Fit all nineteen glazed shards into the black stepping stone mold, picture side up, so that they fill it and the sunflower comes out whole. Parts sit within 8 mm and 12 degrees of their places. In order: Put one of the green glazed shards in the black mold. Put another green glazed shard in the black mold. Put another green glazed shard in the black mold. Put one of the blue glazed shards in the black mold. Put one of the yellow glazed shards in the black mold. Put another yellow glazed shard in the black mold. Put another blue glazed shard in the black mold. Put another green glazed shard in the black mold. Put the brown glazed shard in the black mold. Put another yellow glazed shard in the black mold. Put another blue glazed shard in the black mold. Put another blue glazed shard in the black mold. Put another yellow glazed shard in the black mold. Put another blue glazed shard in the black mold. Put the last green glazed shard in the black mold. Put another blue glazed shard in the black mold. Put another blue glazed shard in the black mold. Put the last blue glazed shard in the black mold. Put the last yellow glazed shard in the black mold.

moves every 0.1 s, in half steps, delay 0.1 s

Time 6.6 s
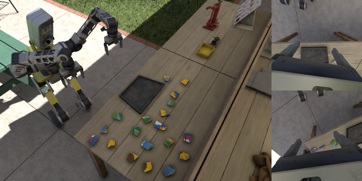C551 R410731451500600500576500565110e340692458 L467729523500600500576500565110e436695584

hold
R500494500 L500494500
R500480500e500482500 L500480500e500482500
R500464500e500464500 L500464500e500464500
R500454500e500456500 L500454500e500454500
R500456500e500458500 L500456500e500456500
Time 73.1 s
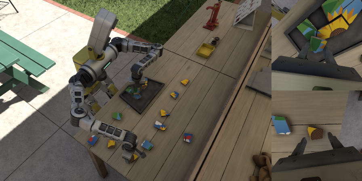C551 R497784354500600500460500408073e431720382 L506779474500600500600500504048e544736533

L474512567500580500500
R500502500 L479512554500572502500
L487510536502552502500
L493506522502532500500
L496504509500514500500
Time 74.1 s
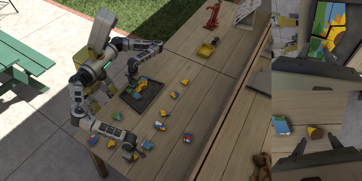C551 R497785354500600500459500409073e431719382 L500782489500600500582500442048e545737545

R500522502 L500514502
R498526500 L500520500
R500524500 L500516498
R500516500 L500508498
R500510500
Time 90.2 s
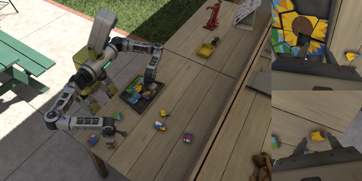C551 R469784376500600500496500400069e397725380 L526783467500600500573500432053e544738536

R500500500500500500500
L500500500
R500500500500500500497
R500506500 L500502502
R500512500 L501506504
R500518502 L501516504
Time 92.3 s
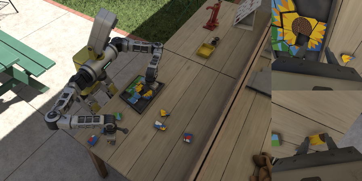C551 R471782381500600500504500400052e398725380 L529781467500600500581500441058e544736537

R549486600500438500500 L560492495500422500500
R553494611500426500500 L572498492500416500500
R554498615502420500500 L578502491500414500500
R554500613502418500500e594472510 L580502492500414500500
R554500613502416500500 L580500492500414500500
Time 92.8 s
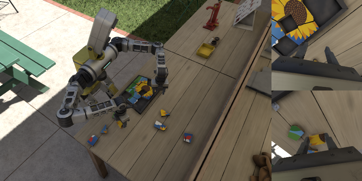C551 R484779409500600500563500422052e416718380 L547779465500600500599500512058e544735537

R554500615500416500500 L580498492500414498500
R554500615500416500500 L578496491500414498500
R556500614502418500500e610488545 L574494492498414498500e494486475
R556500613502418500500e606492554 L564494494500420498500
R554500613500418500500e602498563 L550492495500428498500
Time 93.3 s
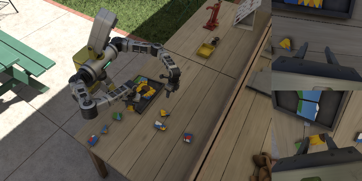C551 R499779440500600500599500489052e445713388 L568778463500600500560500580058e543734531

R554504613500418500500e598504572 L534494496500448500500
R554506613502422498500 L520496500500468500500
R550510606502434498500 L508498500500484498500
R543512591500448500500
R533508564500464500500
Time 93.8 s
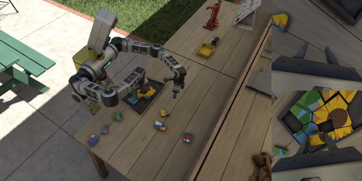C551 R512781469500600500584500555052e470715408 L574777463500600500529500596058e542732527

R521506538500478498500 L500500500
R510502516
R503500503502498500500
hold
R500500498
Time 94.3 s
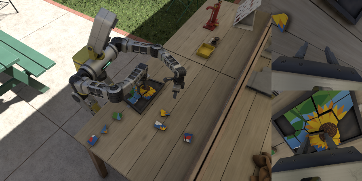C551 R516782477500600500575500566052e477717416 L574777463500600500529500596058e542732527

hold
R500502500
R500508502498502500500
R498516502
R498522500
R500516500
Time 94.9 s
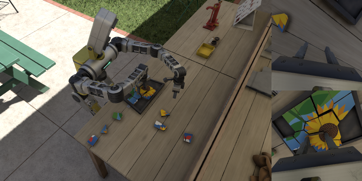C551 R516784477500600500576500566052e477718417 L574777463500600500529500596058e542732527

R500508500
hold
R500502500500500500510
R500502500500500500505
R500498500 L500500498
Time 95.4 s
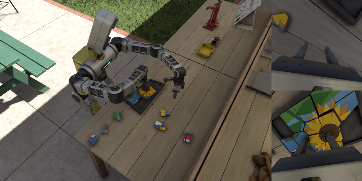C551 R516786477500600500576500565062e478719417 L574777463500600500529500596058e542732527

R500486500 L493502489
R500472498500502500500 L485504479
R492468490500508500500 L473506463
R480474476500516500525 L464508451
R462482451502530500500 L468508456
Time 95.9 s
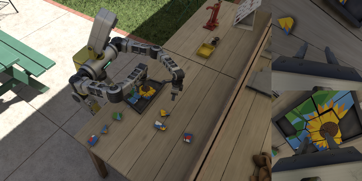C551 R515781475500600500578500562057e477717416 L570778457500600500529500596058e541733523

R445490430500546500500e442478431 L479506472
R434496414500560500500e426478424 L491502486
R429498409500568500500e413484421
R431500413500564500500e411492430
R440500423500554502500e418496445
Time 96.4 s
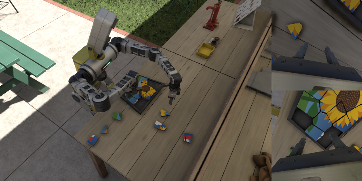C551 R499779455501600500598499518082e460712398 L566779451500600500529500596058e539733518

R457500444500538502500
R472500465498522502500
R486500485498510500500
R497500495
hold
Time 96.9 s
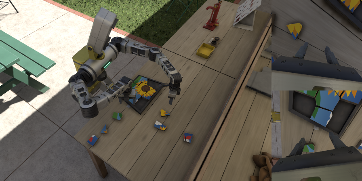C551 R490779444501600500600499492082e446711389 L566779452500600500529500596058e539733518

hold
hold
B500500499
B501500491
B504500476
L500500498 B506500458
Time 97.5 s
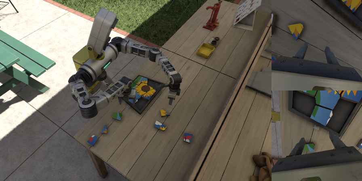C551 R490779443500600500600500491082e445711389 L566779449500600500531500595058e539733517

R500502498 L499500496 B508500445
R498500498 L497500497 B509499436
B510499433
B509499436
B508500444
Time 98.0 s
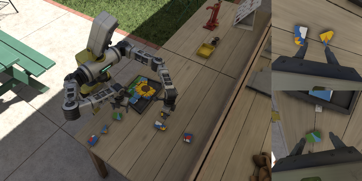C551 R476779428500600500595500467082e419712386 L551779415500600500553500585058e542733486

B506500456
B504500472
L502500502 B502500489
R502500502 L503500503
hold
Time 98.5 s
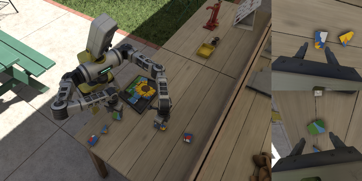C551 R471779423500600500591499459082e409712386 L544779404501600500560500580058e541733475

hold
hold
L502512502500500500497
L503524505
L504530507
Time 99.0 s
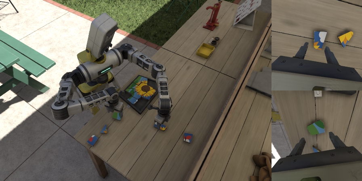C551 R471779423500600500591500459082e410712386 L545781404500600500560500580055e542734476

L504528507
L503530505
L503532503
L500528502
L500520500
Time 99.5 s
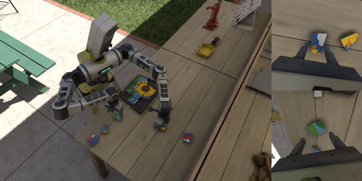C551 R471779423500600500591500459082e410712386 L546789406500600500560500580055e543738478

L500510498
L500504500500500500478
L500502500
hold
hold
L500498500
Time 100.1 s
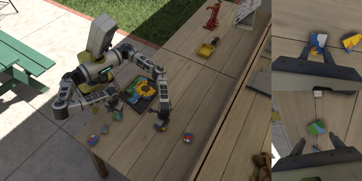C551 R471779423500600500591500459082e410712386 L546791406500600500560500580041e543740478

L500482500500500500490
L500462502
L499454515500506500500
L500458535500514500500
L500468566500528500500
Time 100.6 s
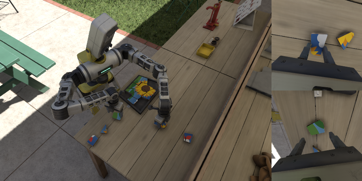C551 R471779423500600500591500459082e410712386 L546784408501600500563500578041e544737479

L500474592500542502500e558492585
L499484613500556502500
L497492624502566500500
L498498628502574500500
L498500628502576502500
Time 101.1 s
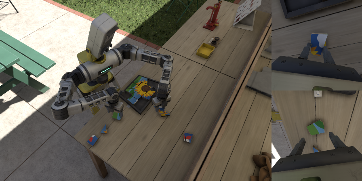C551 R471779423500600500591500459082e410711386 L545779435501600499591500541041e558736502

L498502628502576502500
L496502628502576502500
L498506630502576500500
L498510628502572500500
L498512617502562500500
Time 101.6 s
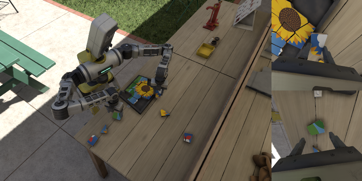C551 R471779423500600500591500459082e410711386 L544780469501600499596499473041e562738535

L498512603502550502500
L499510576502534502500
L500508547500520500500
L500504520
hold
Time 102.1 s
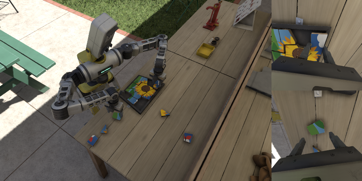C551 R471779423500600500591500459082e410711386 L544783490500600500582500442041e555736560

hold
R500512502500500500497 L500500500502500500500
R503522505 L500500500
R504528507 L500502500
R506528507 L500504500
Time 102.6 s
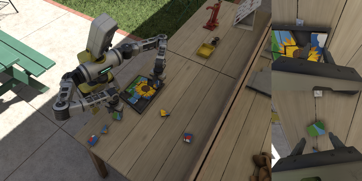C551 R471782424500600500591500459079e411713386 L544783490500600500582500442041e555736560

R503532505 L500514502
R503532503 L500524500
R500526502 L500522498
R500518500 L501514496
R500510500 L502508498
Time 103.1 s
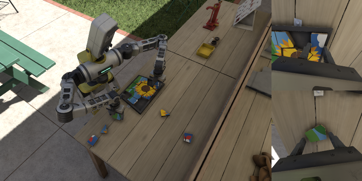C551 R472790425500600500591500459079e414716386 L544787490500600500582500442041e555736561

R500506500500500500476 L500504500500500500510
L500502500498500500505
hold
hold
hold
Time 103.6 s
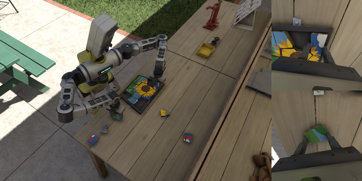C551 R472791425500600500591500459064e414717385 L544788490500600500582500442041e555737561

hold
R500498500 L500496500
R500482500 L500482500
R500462502 L502468498
R505456515500504500500 L505466487502506500500
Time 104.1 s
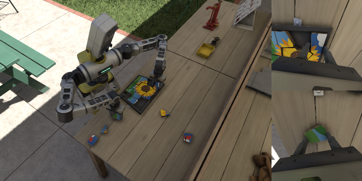C551 R472788425500600500591500459064e414717386 L544786490500600500582500442046e555736561

R511460532500508500500 L513470468505512497540e522496452
R523470565500516502500e556468522 L525478439508524492540e530498415
R531478592500522500500e584466535 L536484412512536489533e534502386
R539490612500530500500e603470547 L544494394515550484500e526504367
R542500622502534500500e612478561 L548498385516558478500e513496366
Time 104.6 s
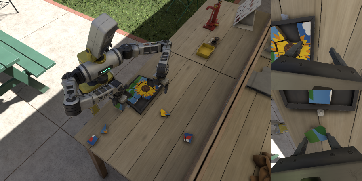C551 R477780441500600499585500447064e424709391 L550779474506600506567500426094e561736544

R541508618502532500500 L549500380513564475500e503480376
R536510605502528500500 L551500380510566473500e492476391
R525508576502520498500 L551500380506566472500e485480407
R517506547502512498500 L549502380504566470500
R509502521 L551500380499566469500
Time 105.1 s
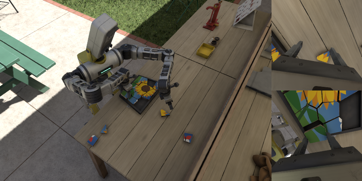C551 R486782467500600500569500428064e449706407 L564779443533594506515501401094e561732512

L551498380495568470500
L551500380492568471500
L551504380490566472500
L551508380486566472500
L550512382484564475500
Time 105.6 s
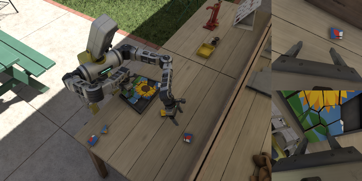C551 R487782468500600500569500427064e451706409 L577779411551582475456500410094e556733497

L547514391483554479500
L542514403484544485500
L531510429488530490500
L519508457492518493500
L510504481495508497500
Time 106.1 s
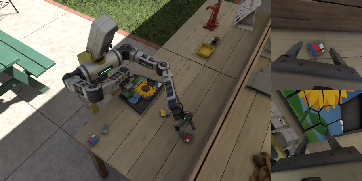C551 R487782468500600500569500427064e451706409 L587782387546571447425500434094e551739488

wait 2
L500500500
hold
R498502500
R498506502
R500514502
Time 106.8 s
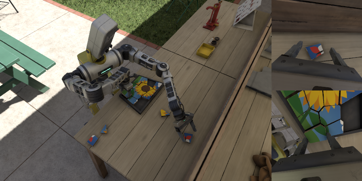C551 R486782468500600500569500427064e451706409 L588783385546570445423500436094e550740486

R500522500
R500518500
R500508500
hold
R500502500500500500510
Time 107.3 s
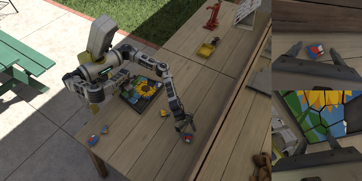C551 R486786469500600500569500427064e452708409 L588783385546570445423500436094e550740486

R500502500500500500505
R500498500
R500484500
R499472496
R493470487
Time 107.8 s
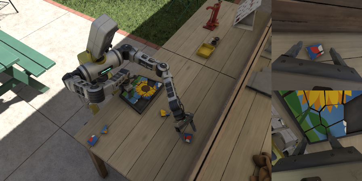C551 R486785469500600500569500427069e452708409 L588783385546570445423500436094e550740486

R483474471500498500494
R467482444500496500500
R454490420500494500500
R443496402500494500500
R439500393498492502500
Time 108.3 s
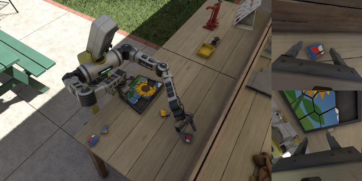C551 R480779457501600500570500429063e440706400 L588783385546570445423500436094e550740486

R436502389498490502500e373516446
R436500389500490500500e366520460
R437500391500490500500e365526473
R436500389498490500500e368530486
R438502389498490500500e377534499
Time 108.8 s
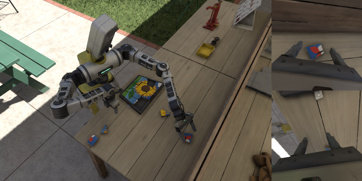C551 R464779428501600501576500435063e405711387 L588783385546570445423500436094e550740486

R438502389498490502500e387538507
R438508389498490502500e397538515
R438514389498492500500e411534522
R442518396498494500500
R449520409498494502500
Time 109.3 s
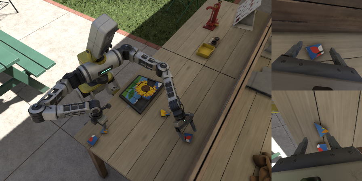C551 R447781399501600500582500442063e375721389 L588783385546570445423500436094e550740486

R462518433
R476512458498498500500
R490504482
R499502494
R502500498
